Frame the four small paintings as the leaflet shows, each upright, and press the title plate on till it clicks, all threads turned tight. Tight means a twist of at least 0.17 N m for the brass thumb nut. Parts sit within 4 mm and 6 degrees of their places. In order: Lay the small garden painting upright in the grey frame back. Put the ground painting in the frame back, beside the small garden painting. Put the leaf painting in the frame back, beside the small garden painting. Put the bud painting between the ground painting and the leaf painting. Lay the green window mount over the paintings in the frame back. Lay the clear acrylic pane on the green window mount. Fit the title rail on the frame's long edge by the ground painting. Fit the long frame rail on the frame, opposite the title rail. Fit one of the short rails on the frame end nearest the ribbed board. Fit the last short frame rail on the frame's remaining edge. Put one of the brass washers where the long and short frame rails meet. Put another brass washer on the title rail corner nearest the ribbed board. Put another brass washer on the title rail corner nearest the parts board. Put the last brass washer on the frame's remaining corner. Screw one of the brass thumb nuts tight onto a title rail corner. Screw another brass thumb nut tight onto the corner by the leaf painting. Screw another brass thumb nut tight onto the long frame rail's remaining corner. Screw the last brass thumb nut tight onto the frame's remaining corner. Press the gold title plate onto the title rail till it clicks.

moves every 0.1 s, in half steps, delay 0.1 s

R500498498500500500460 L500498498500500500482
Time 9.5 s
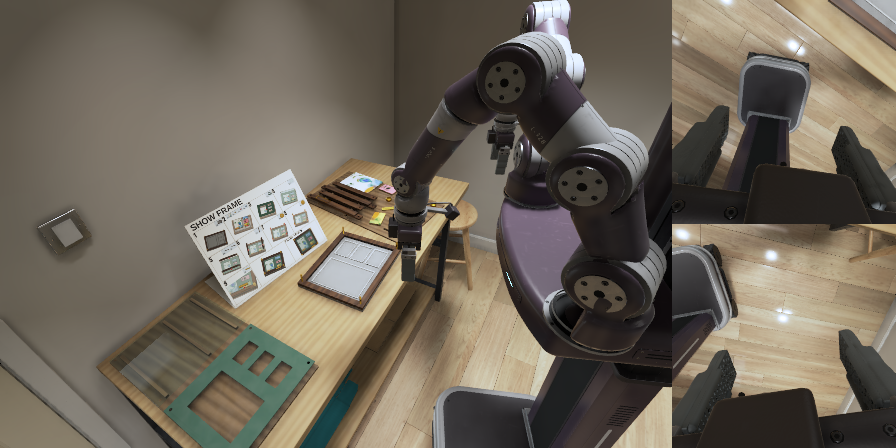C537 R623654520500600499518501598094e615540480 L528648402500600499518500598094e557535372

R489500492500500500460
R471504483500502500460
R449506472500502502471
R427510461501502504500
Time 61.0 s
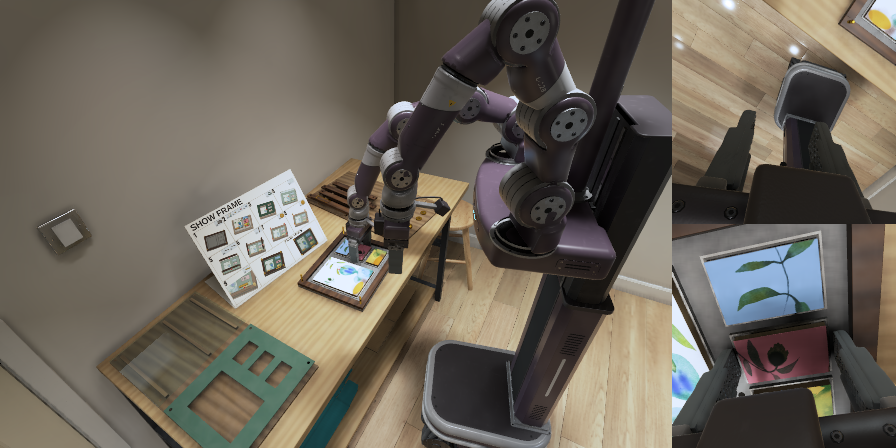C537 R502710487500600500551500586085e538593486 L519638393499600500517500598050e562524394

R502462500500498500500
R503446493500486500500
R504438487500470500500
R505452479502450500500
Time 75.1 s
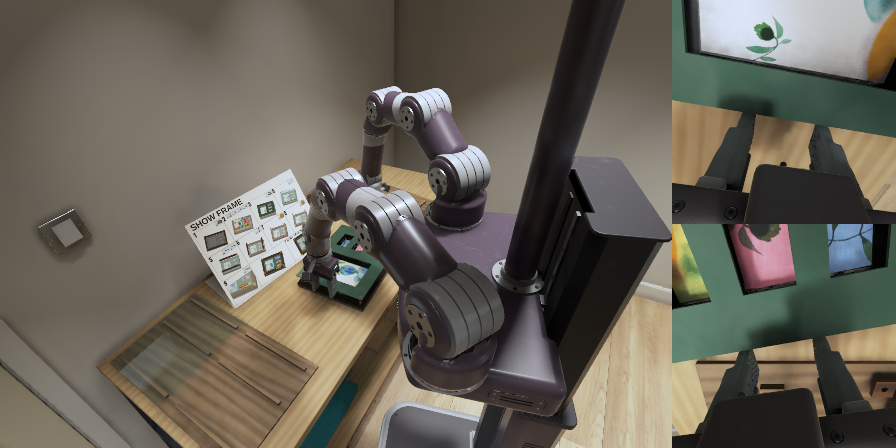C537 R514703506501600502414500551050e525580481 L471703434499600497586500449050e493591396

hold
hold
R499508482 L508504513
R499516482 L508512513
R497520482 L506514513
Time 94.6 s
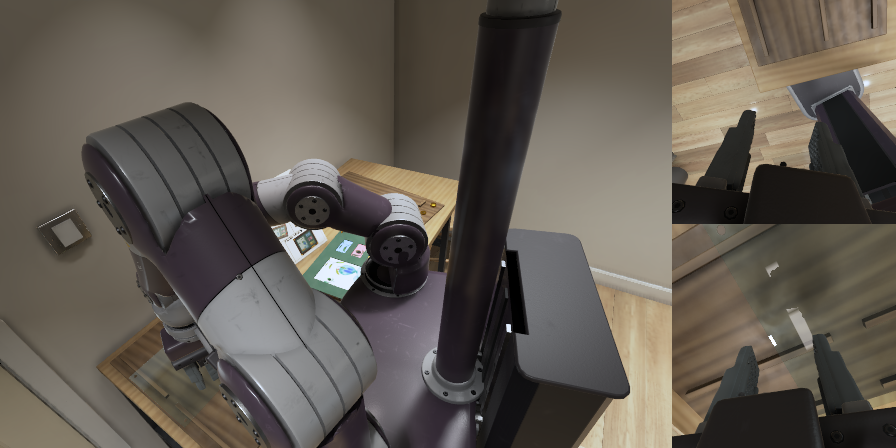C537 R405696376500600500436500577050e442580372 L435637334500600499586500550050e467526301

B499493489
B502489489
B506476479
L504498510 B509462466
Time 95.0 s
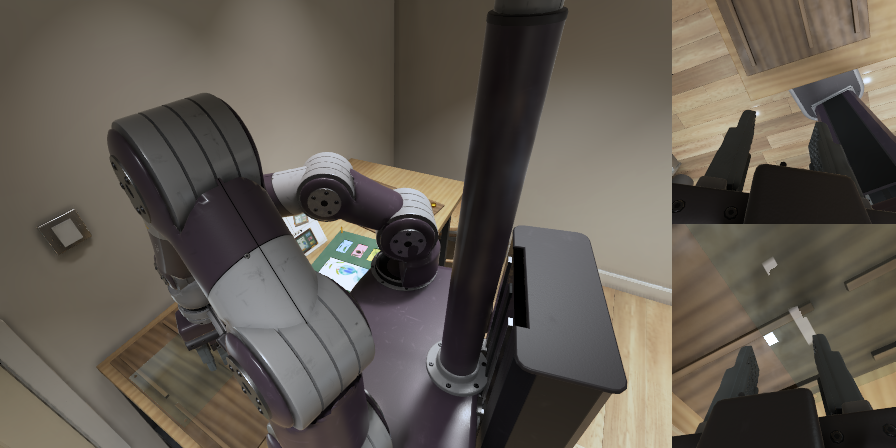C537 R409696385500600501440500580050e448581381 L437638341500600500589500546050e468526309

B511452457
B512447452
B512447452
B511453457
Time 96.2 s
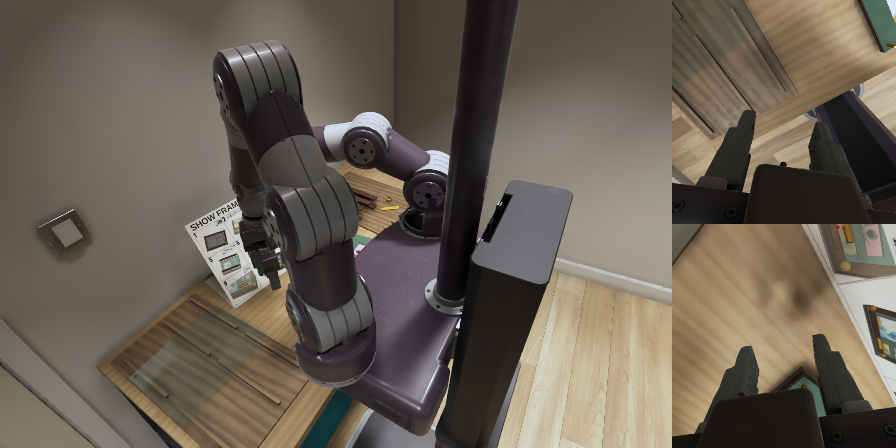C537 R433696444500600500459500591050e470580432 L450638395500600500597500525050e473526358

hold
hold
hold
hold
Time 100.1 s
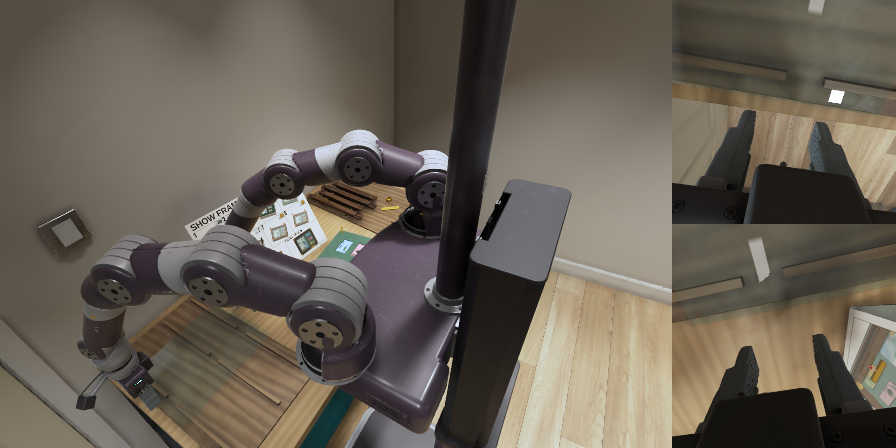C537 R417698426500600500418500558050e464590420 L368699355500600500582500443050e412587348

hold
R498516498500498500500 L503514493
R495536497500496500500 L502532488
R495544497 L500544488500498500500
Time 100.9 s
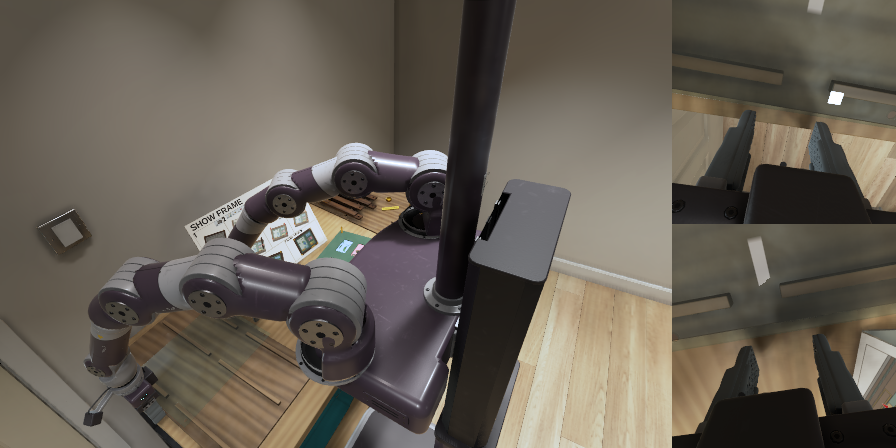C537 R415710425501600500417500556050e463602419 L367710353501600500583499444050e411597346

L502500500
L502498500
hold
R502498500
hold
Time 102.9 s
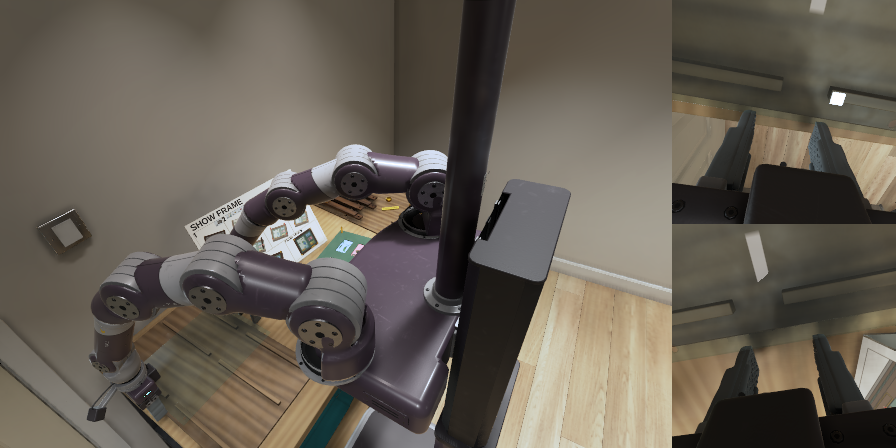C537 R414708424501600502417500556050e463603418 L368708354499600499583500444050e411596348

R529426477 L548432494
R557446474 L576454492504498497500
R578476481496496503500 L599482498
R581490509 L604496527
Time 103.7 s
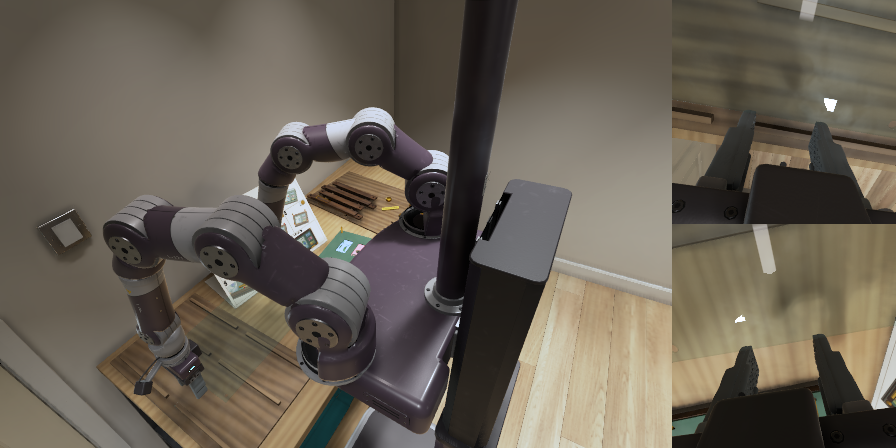C537 R443697432501600501417500555051e471577423 L397697362498600499583501445050e420574354

R569496560498496502500 L590498578
R567496562 L590498578506498497500
R567496562 L588498581
R567496562 L586498581
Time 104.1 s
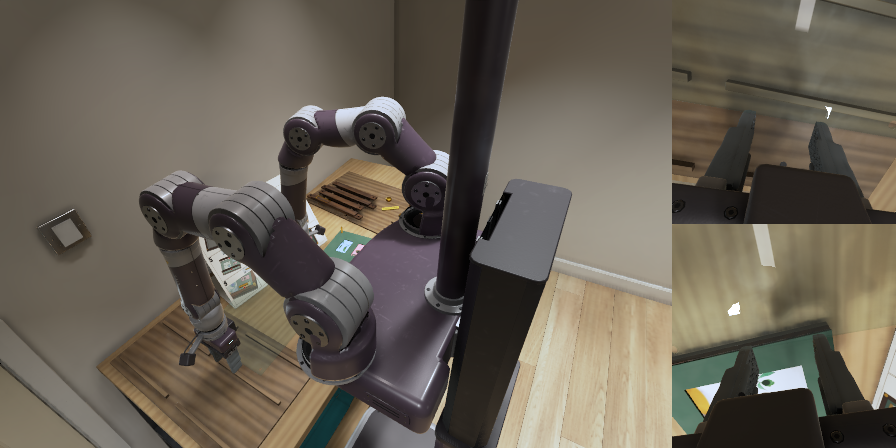C537 R459697447501600501416500554051e477573436 L415697377499600499584500446050e428571368

R567496562498498500500 L584498581502500500500
R567498560 L584496581502500500500
R571498559 L585496583
R571498559498500500500 L587498583
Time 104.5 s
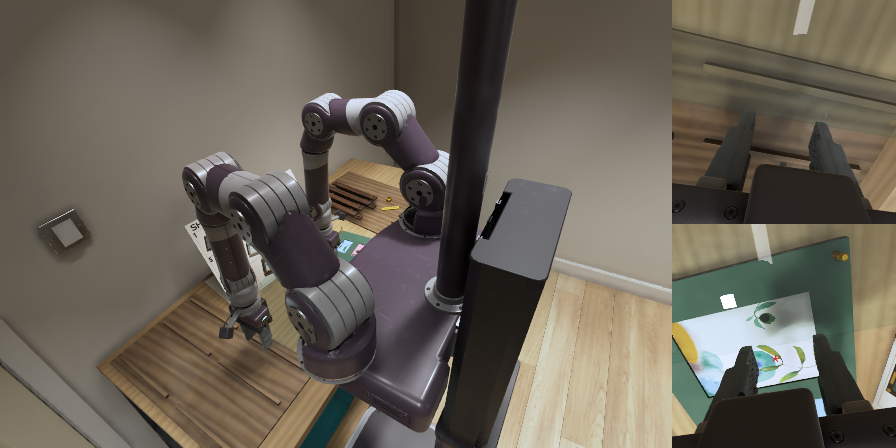C537 R476697463500600501415500553051e486571450 L432697392500600498585499447050e440571381

R571498559498500500500 L587496583506500501500
R571498559498500500500 L585496583
R570498557498500500500 L585496583
R572498557498500500500 L587496583
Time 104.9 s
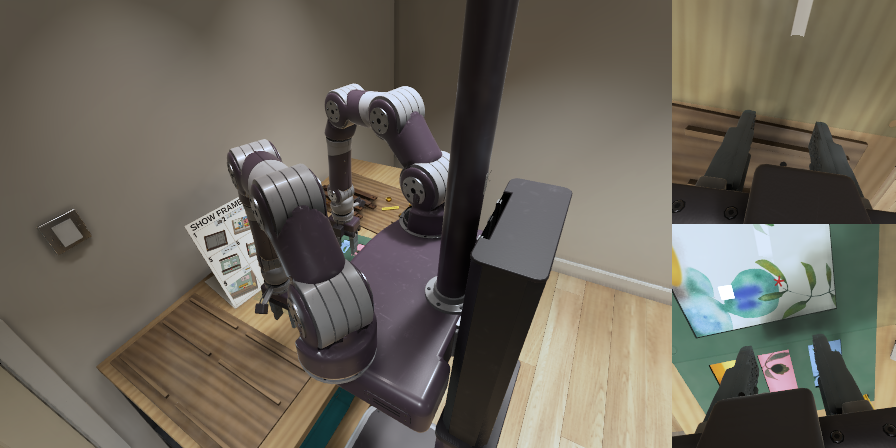C537 R492697478500600501414499552050e499571463 L448697407499600497585499448050e455571393

R572500555 L587496583508500497500
R570500553 L584496581
R567498552 L580494578
R560498543496500499500 L571494571508502497500
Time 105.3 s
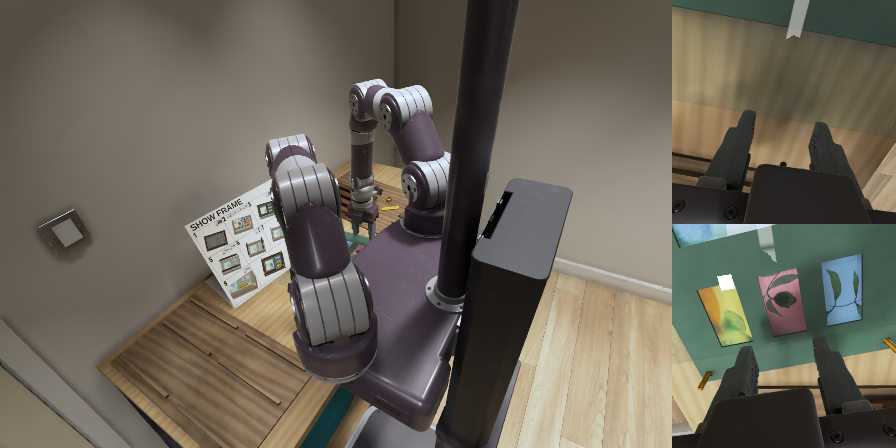C537 R508697494500600501414499551050e513572473 L465698422498600496586500449050e470573401

R548500531 L560496559
R533504517498502500500 L542500546
R519508505 L528500534
R507506493 L516498524
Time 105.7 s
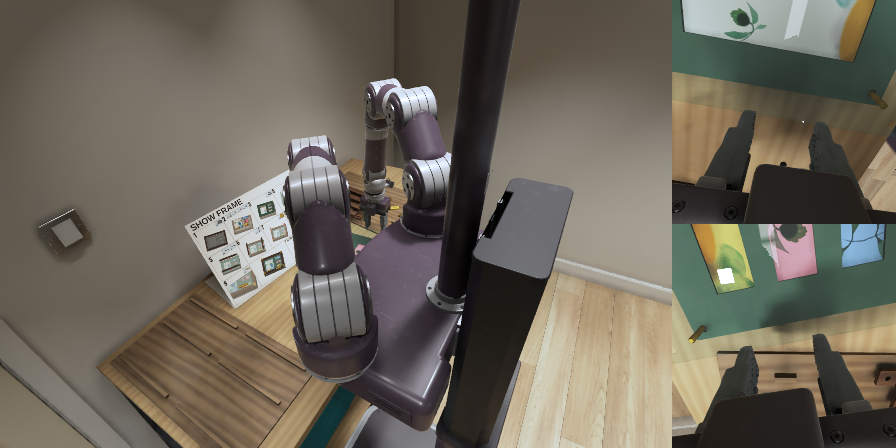C537 R518697503500600502414499550051e522574478 L475699431498600497587500450050e479576405

R500502488496502501500
hold
hold
hold
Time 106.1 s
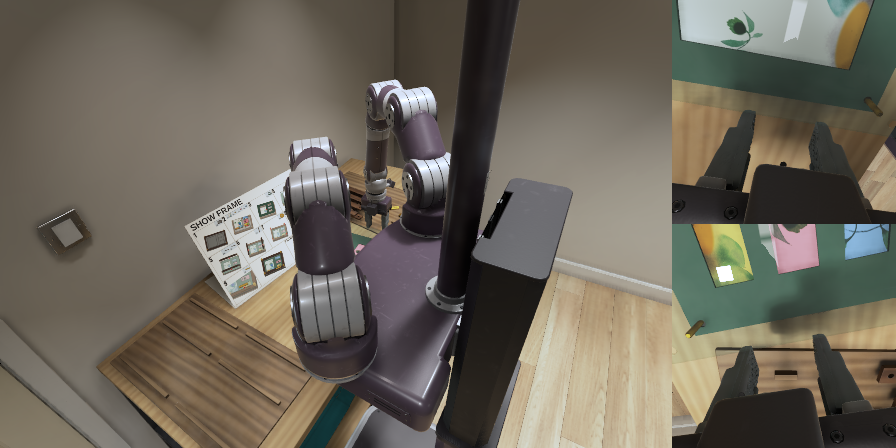C537 R519698503500600502413500550051e523575478 L476699432499600497587500450050e480577405

R495508483 L504500513
R491518483496500501500 L502506514508502497500
R491520483 L502508514
R493516483 L504506513
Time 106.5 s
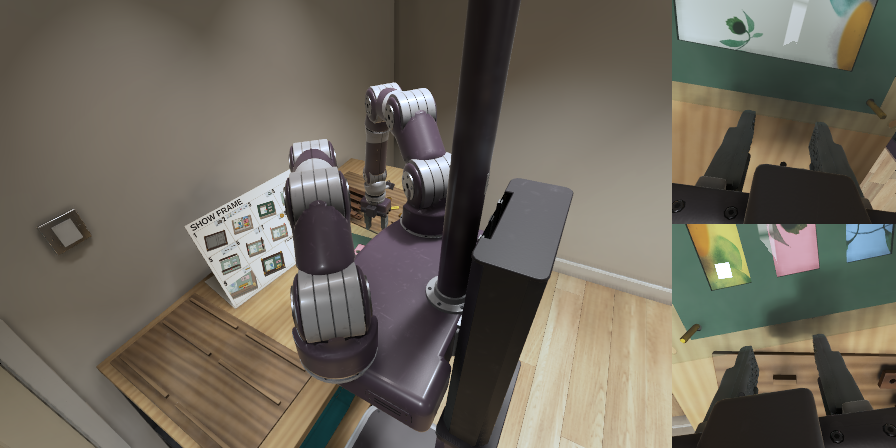C537 R518700504501600502413500550051e523577479 L476701432499600497587499451050e480578405

R495512483 L504504513
R497510482 L507502515
L507500515506504499500
hold
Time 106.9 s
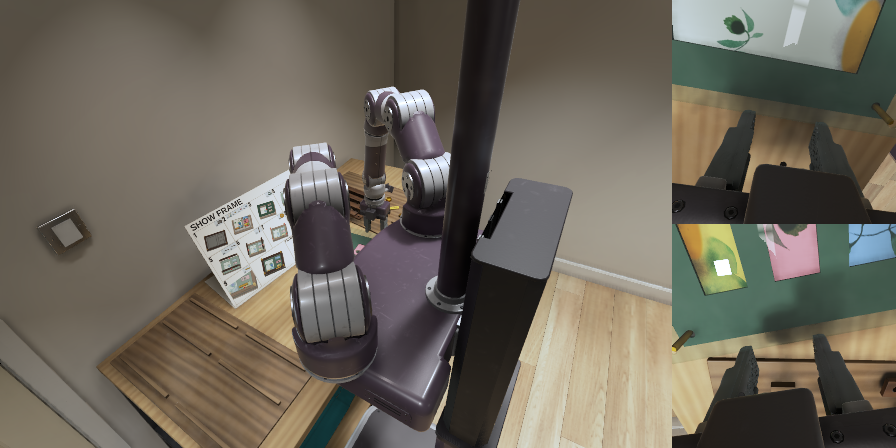C537 R517703504501600502413500549051e522579479 L476703431499600497587499451050e479581406

hold
hold
R497508482 L507500515
R497514482 L507506515
R497516482 L505510515
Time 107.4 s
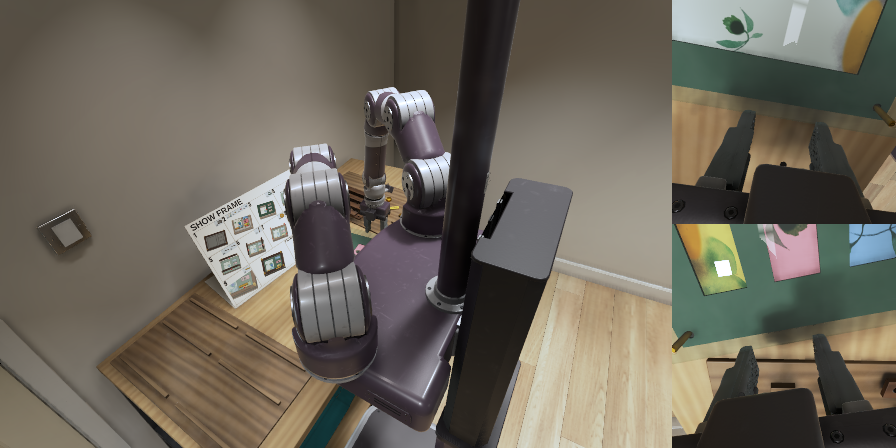C537 R517703504501600502413500549051e522580480 L476703431499600497587499451050e480582406

R499516482 L507510515
R499516482 L507510515
R497514482 L505506515
R497508482 L505500515
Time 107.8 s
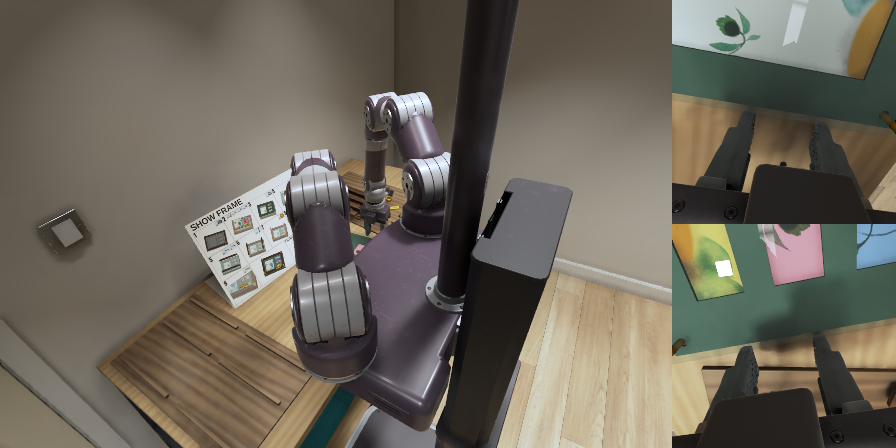C537 R517707504501600502413500549051e522583480 L476707431499600497587499451050e480585407

hold
hold
R502504488 L502494510506504499485
R505504495 L499494504
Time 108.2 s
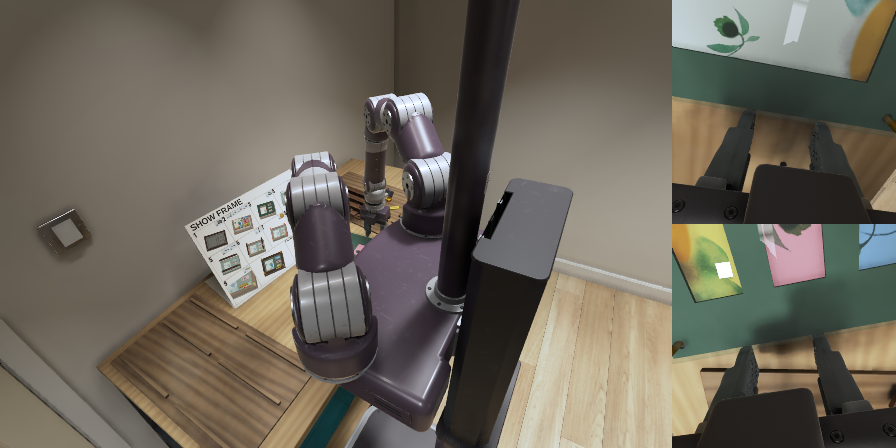C537 R517708504501600502413500549051e522584481 L475708431499600497587499451050e479586407

R508504501 L497494496
R509500505 L496494488
R507480503 L496478490
R502454498 L495458493502498500500
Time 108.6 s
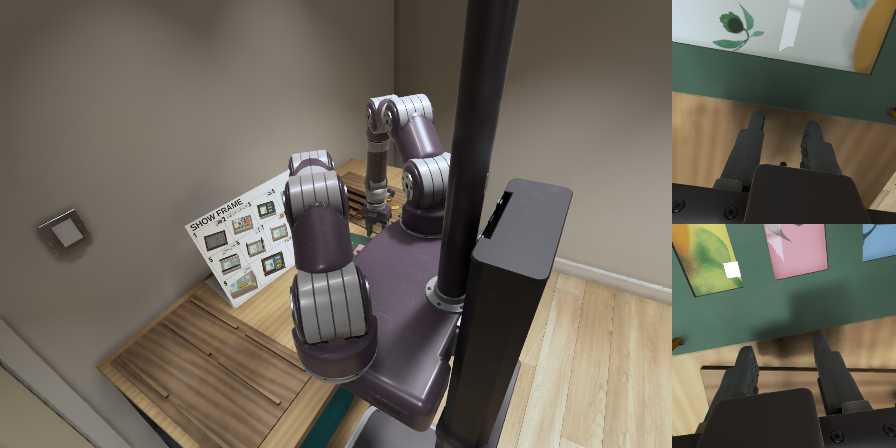C537 R519708504500600500413500550050e523585481 L475708431500600499586500449035e479584406

R496430487500502500500 L480446479500490500500
R490412475500504500500 L459444462500480500500
R481408461500506500500 L438464445500470500500
R475412445500510500500 L424488435500462500500
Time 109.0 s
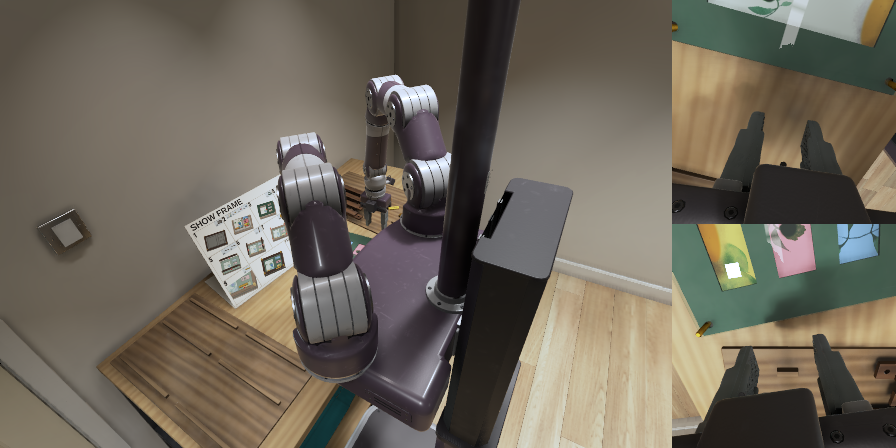C537 R517692501500600500415500552050e523571477 L468696426500600501591501459035e475574402

R472414440498510500500 L418500430498458500500
R472414438498510500500 L418500430498458500500
R473414437498510500500 L419500428500458500500
R473414437498510500500 L419498428500458500500
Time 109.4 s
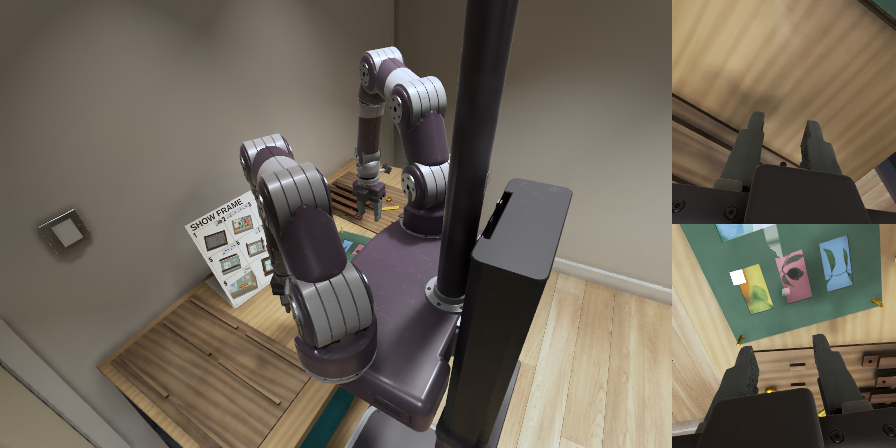C537 R511673489500600501419499558050e520553465 L450696411500600500599500489035e460570396

R473414437498510500500 L417498429498458500500
R473414436496510501500 L417500429498458502500
R473416437496510501500 L417500429498458502500
R474422441498510500500 L417500429500458502500
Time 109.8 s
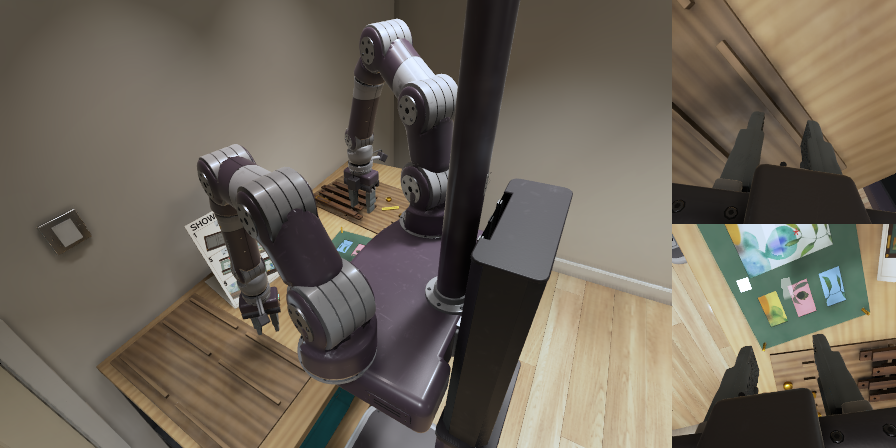C537 R505654475500600501424499565050e521537448 L433696395500600500598500521035e445570385

R478432451498508500500 L415498429500458502500
R483444458496508501500 L417498429498458500500
R487460470 L417500429498458500500
R491474481498502500500 L418500430498458502500
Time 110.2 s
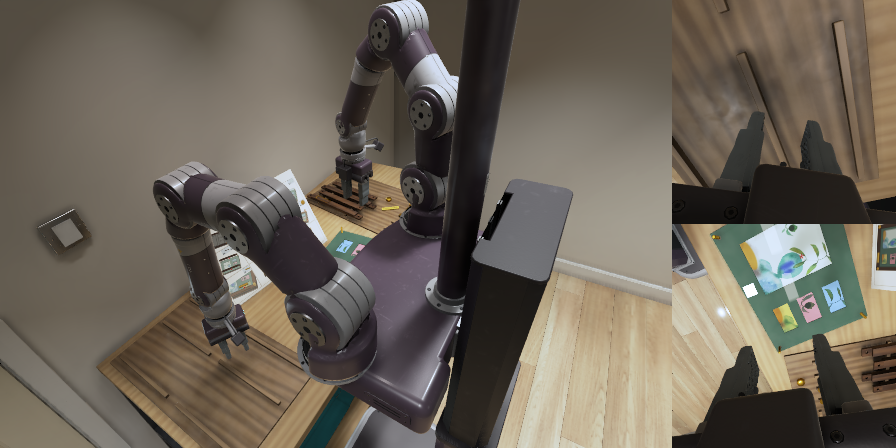C537 R500640466500600501428499569050e525528432 L414696380501600500586499551035e432570372

R496486490 L418498430498458502500
L419500428498458500500
L420498432498460500500
L424498435498462502500
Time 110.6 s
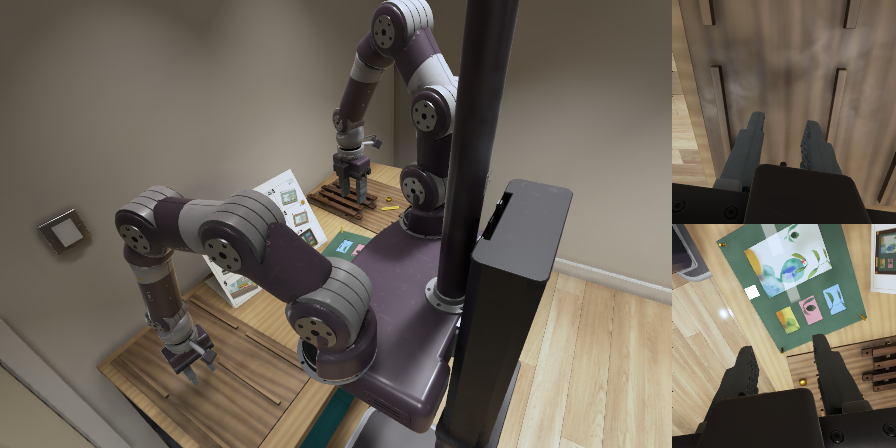C537 R499638464500600500428500570050e526526429 L399696367501600500569499573035e422573358

L436498444498468502500
L448498454498474502500
L462498468498480502500
L478500479500486500500
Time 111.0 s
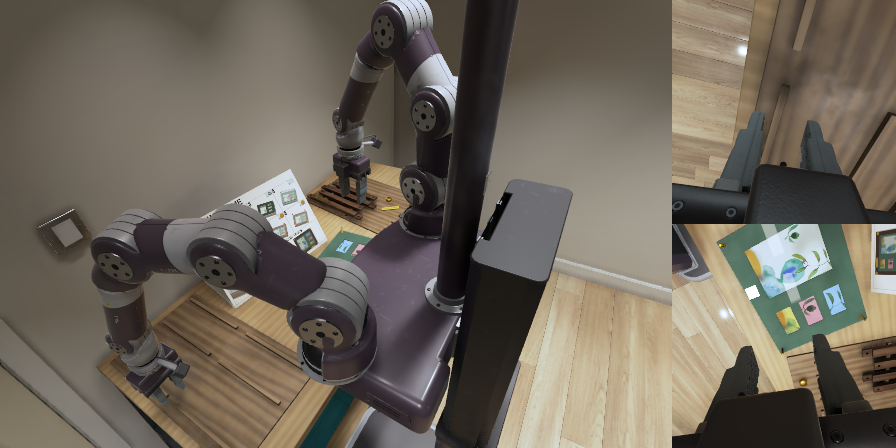C537 R499638464500600500428500570050e526526429 L383696354500600500547500588035e417576349

L490500489
L497498496
L500498500498500502500
L502498500
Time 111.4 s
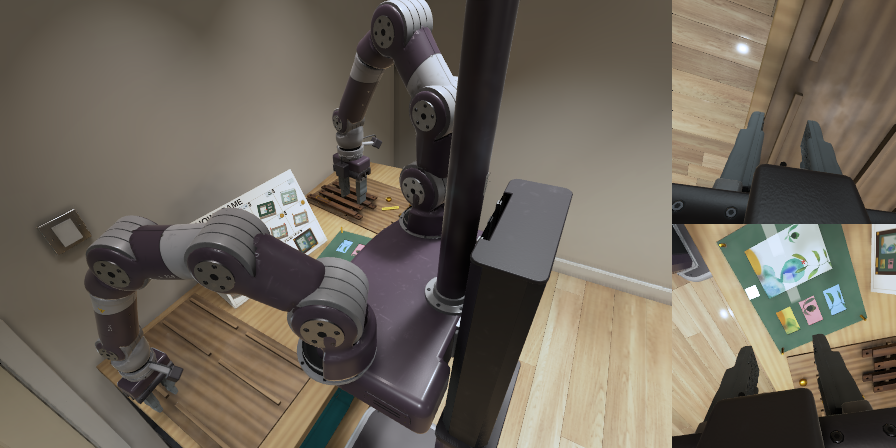C537 R499638464500600500428500570050e526526429 L381696352500600500543500590035e416578346

hold
hold
B500495499
B500487498
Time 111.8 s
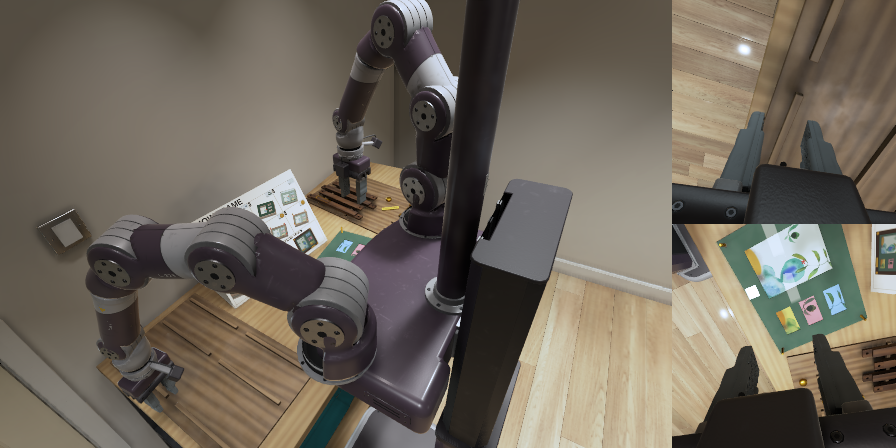C537 R499638464500600500428500570050e526526429 L381696352500600500543500590035e416577347

B499478497
B499470496
B499461494
B498454493
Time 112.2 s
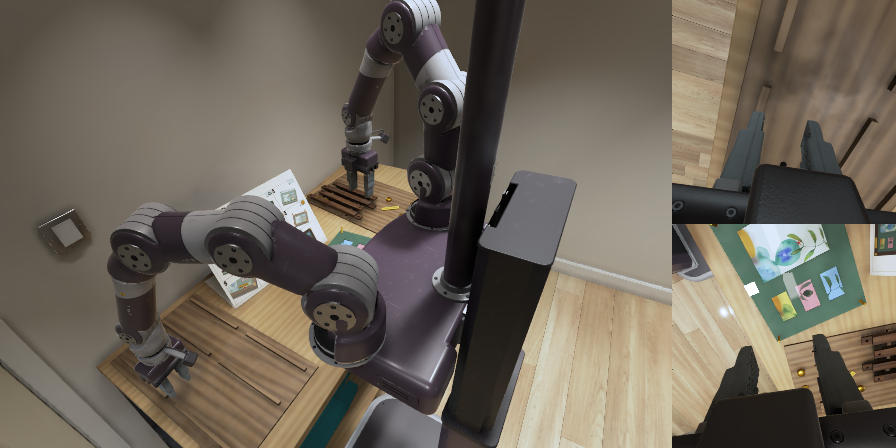C537 R507638473500600500429500571050e532526437 L387696363500600500544500590035e421577355

B498448492
B498443492
B497438491
B497435490
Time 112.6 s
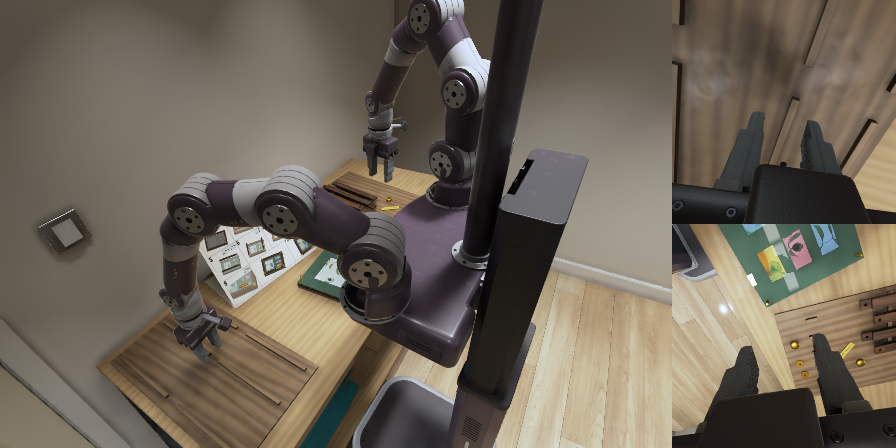C537 R524638493500600500431500572050e547526455 L401696385500600500546500589035e434577376

B498433490
B497432490
B497432490
B498434490
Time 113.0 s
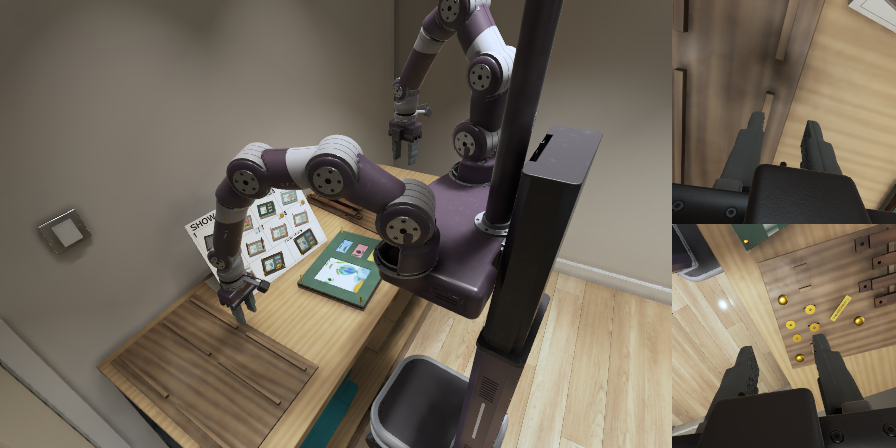C537 R546638517500600500433500574050e568526478 L420696414500600500549500587035e452577402

B498437491
B497441491
B498446492
B498453493
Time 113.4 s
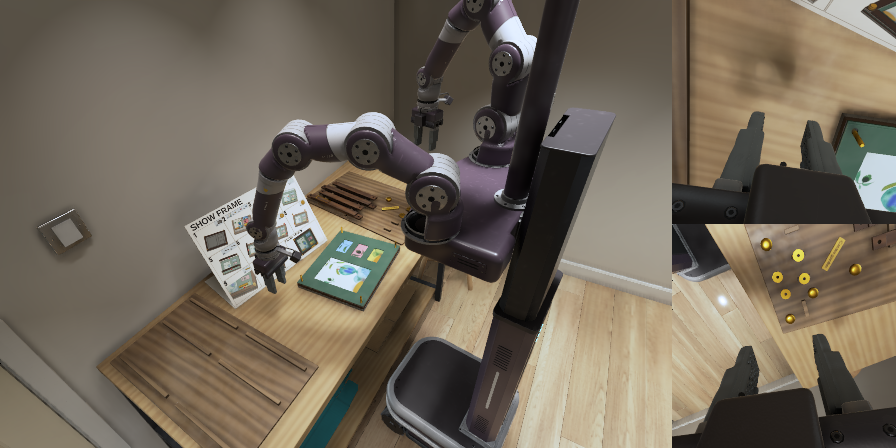C537 R565638536500600500435500576050e588526499 L436696436500600499551501586035e470577427

B498460494
B499467495
B500475496
B500485498
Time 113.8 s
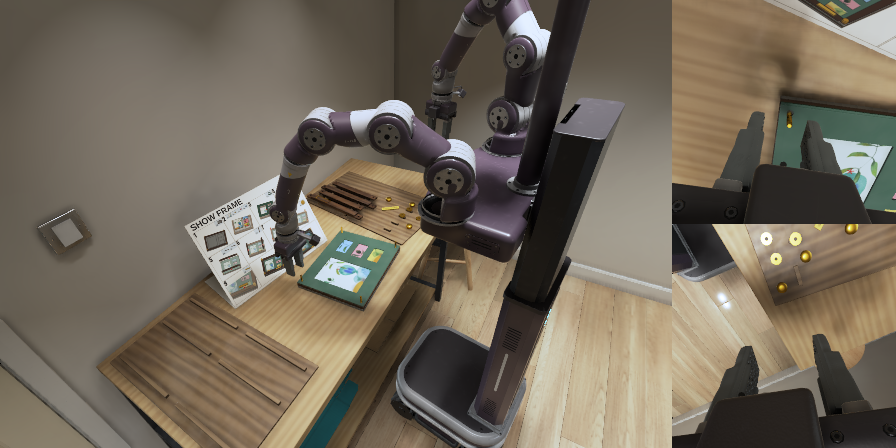C537 R580638552500600500437500577050e601526513 L450695454500600499553501585035e482578443

B500493499
B501493498
B502485495
B505474491
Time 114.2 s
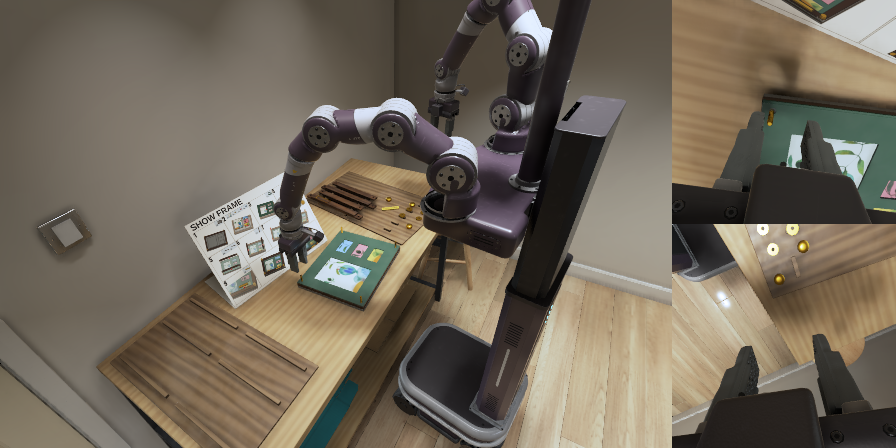C537 R582638554500600500437500578050e605526517 L452696458500600500554500584035e486578448

B507463487
B508453483
B509445481
B511440479
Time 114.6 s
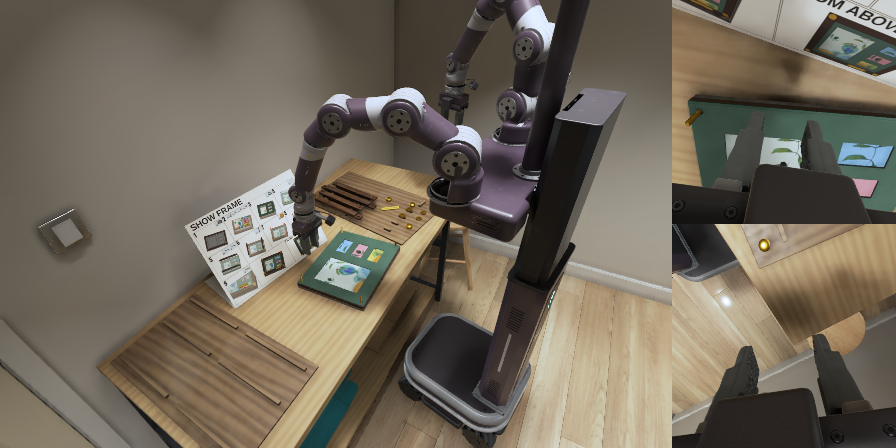C537 R597638571500600500441500581050e616526531 L462696480500600500557500582035e494577466

B511438478
B511438478
B510439479
B509444481
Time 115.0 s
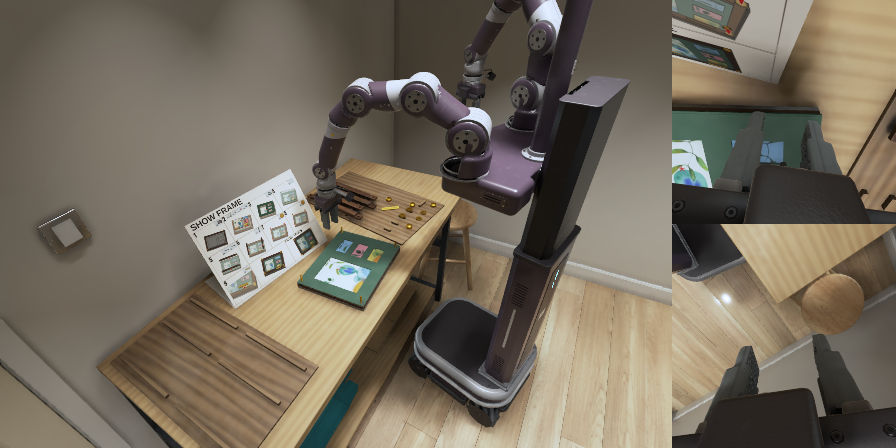C537 R619638594500600500446500584050e635526552 L479696513500600500563500578035e509578496

B509451483
L499498496 B508459486
B505469489
B503481493
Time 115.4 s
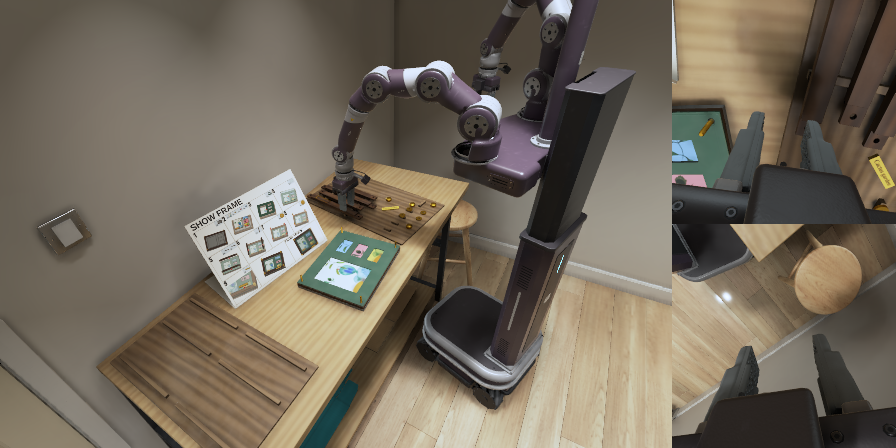C537 R637638610499600500450500587050e652526569 L492695535499600499566501575035e524577520

B502492497
hold
hold
hold
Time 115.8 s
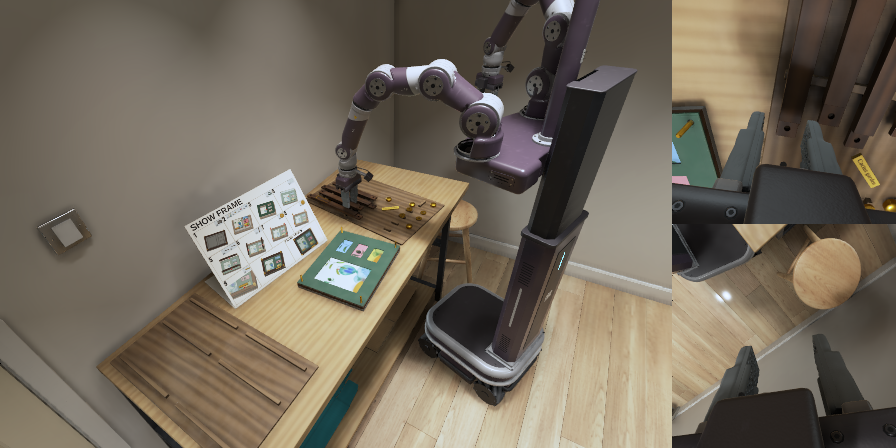C537 R640638613500600500451500587050e657526573 L495696540500600500567500574035e527577525

hold
hold
L514498514
L524502522500502500500
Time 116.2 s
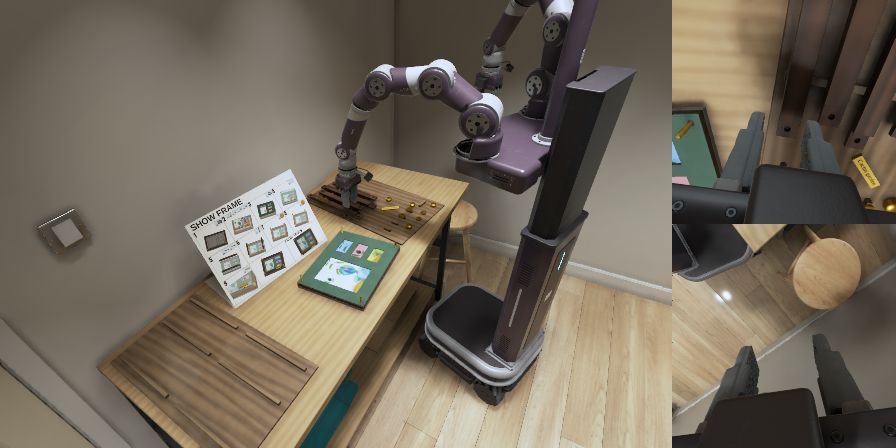C537 R641638614500600500451500587050e656526573 L495696541500600500567500574035e527577525

L519510519
L512512514
L507508507
hold
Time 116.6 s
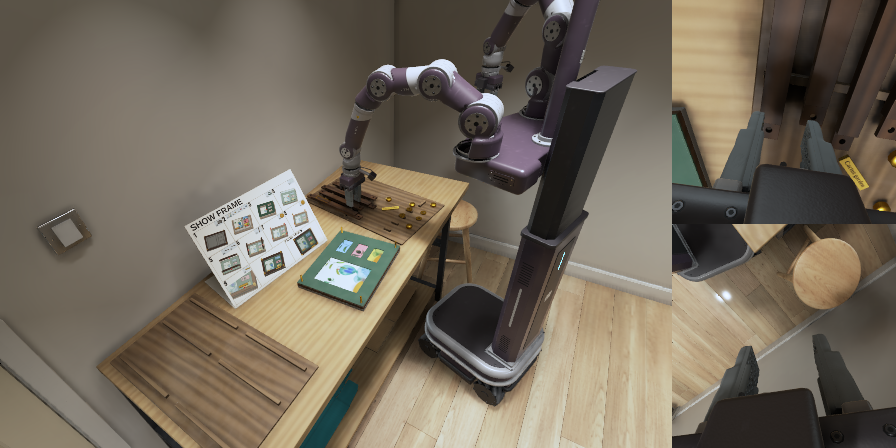C537 R640638614500600500451500587050e656526573 L499698545500600499568501574035e529579529

hold
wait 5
L500498498
hold
hold
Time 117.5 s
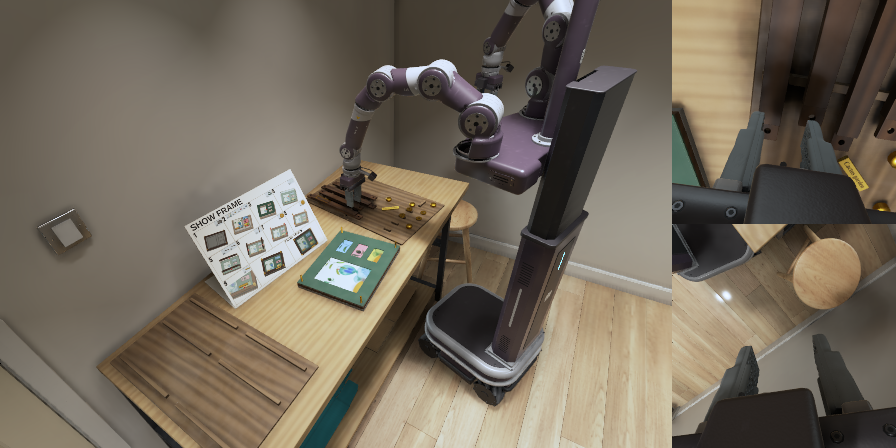C537 R640638613500600500451500587050e656526573 L499698545500600500568500574035e529579529

hold
L486502510
L467506524
L449510535
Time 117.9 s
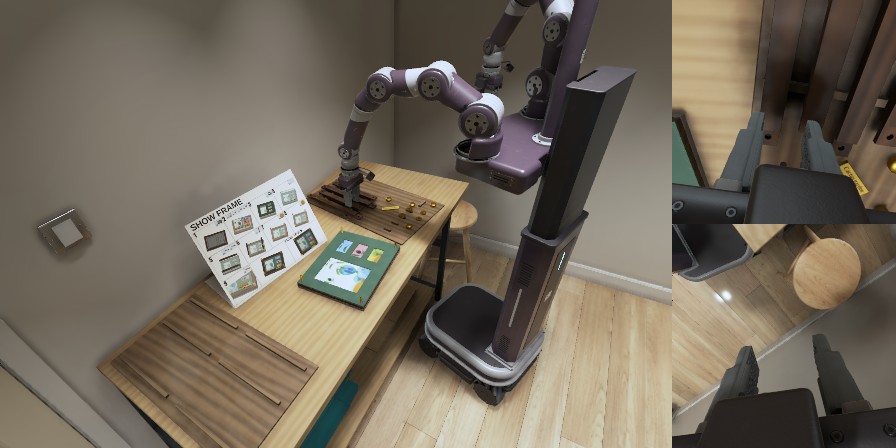C537 R641638613500600500451500587050e656526573 L496699547500600500568500574035e528580529

L434514545
L431514548
L436514545
L457524531502498502500
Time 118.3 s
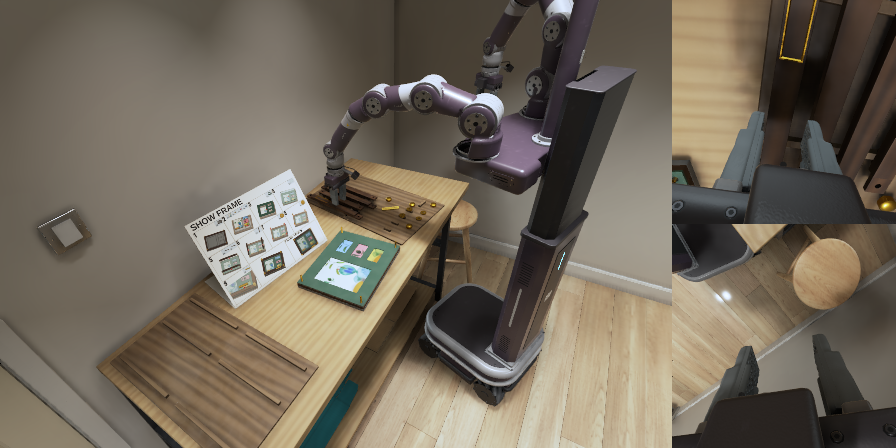C537 R640638614500600500451500587050e656526573 L482702556501600499568500574035e525593532

L476534516
L489532506
L498524500
L502514498
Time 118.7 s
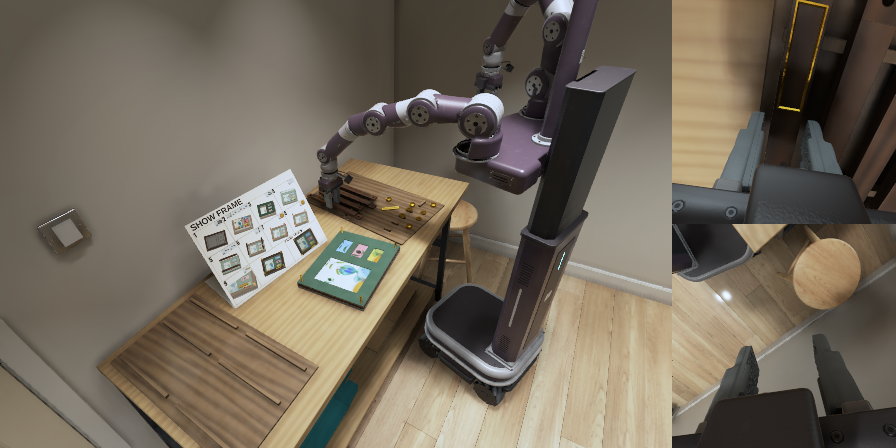C537 R640638613500600500451500587050e656526573 L477709560501600500567500574035e525608532

hold
hold
hold
L502498500500500500481
hold
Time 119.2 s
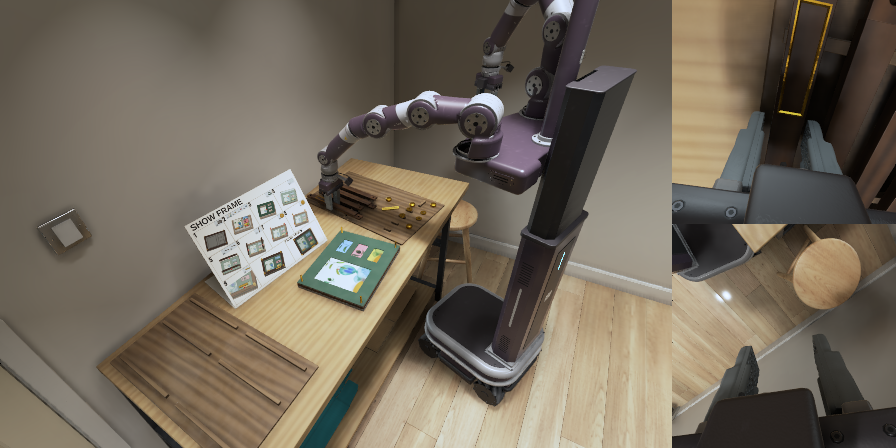C537 R640638613500600500451500587050e656526573 L477710560500600500567500574035e525610532

hold
hold
L502488500
L502468500500500500490
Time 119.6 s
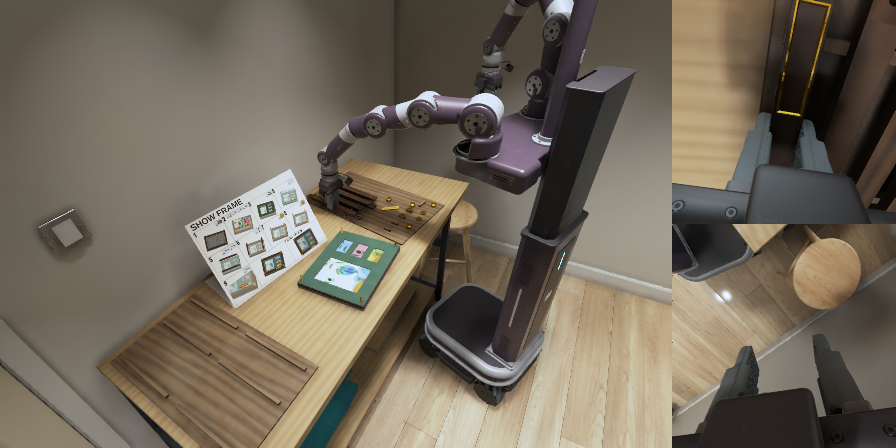C537 R640638613500600500451500587050e656526573 L477710560500600500567500574024e525610532

L505448491500504500500
L511430478500508500500
L519436454500516500500
L531464428500526498500
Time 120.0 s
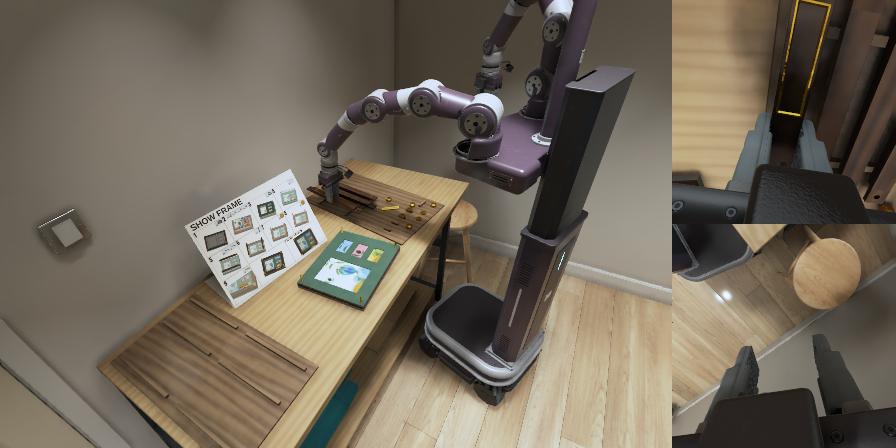C537 R640638614500600500451500587050e656526573 L478698557499600501571500571024e524597532

L536488409498532498500
L537496405498534498500
L537498405498536498500
L537498405498536500500
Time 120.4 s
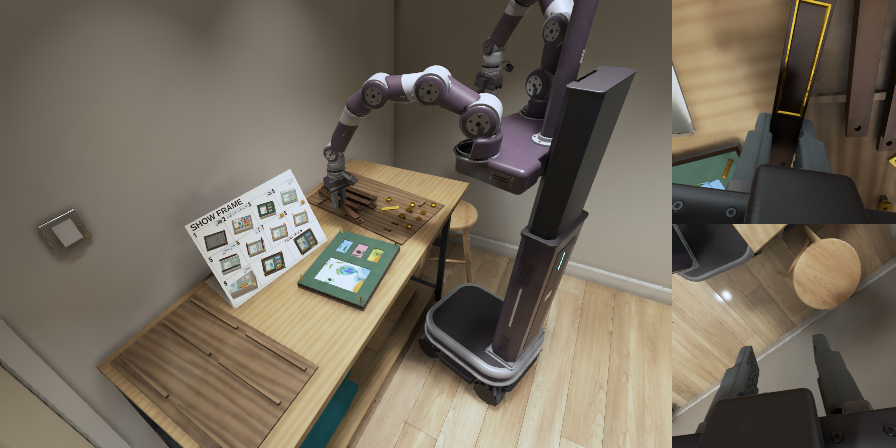C537 R640638613500600500451500587050e656526573 L486696538500600501586500552024e524582523

L539498402498536500500
L539498402498534500500
L539498404498534498500
L539498404498536498500
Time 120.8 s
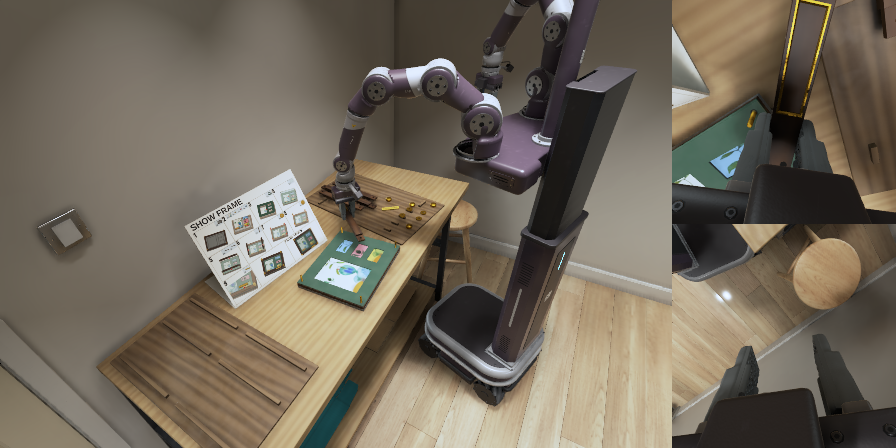C537 R640638613500600500451500587050e656526573 L494696517500600501596500527024e523575511

L537500403498536500500
L537500403498536500500
L539498404498534500500
L539498404498534500500
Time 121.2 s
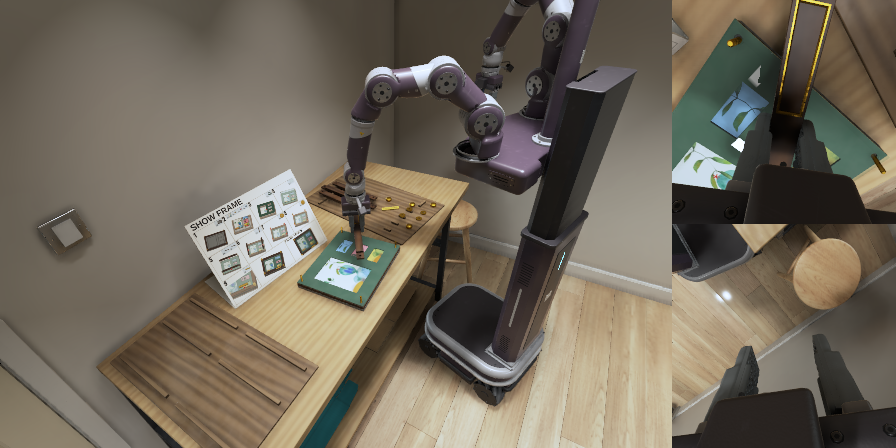C537 R640638613500600500451500587050e656526573 L501696496500600501600500500024e524572497

L539498404498536498500
L539498402498536498500
L537498405498534500500
L536498411498532500500
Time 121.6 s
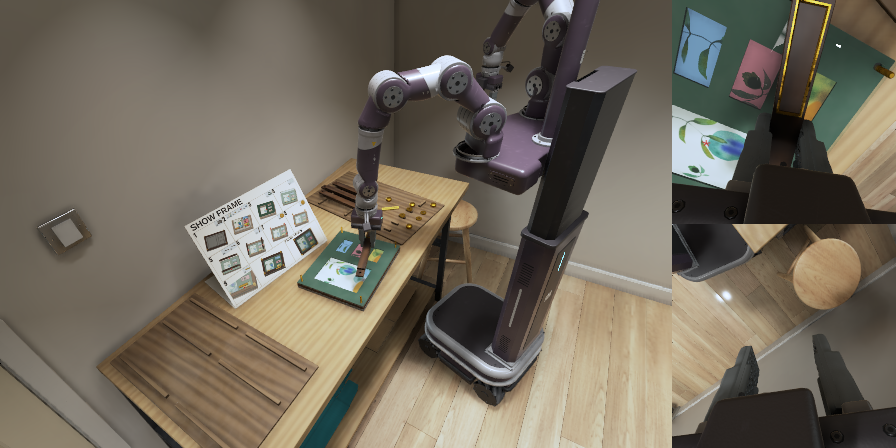C537 R640638613500600500451500587050e656526573 L509696475500600501596500473024e526570481

L531502420498528500500
L525504433498524500500
L518510452498518500500
L512516474498510500500
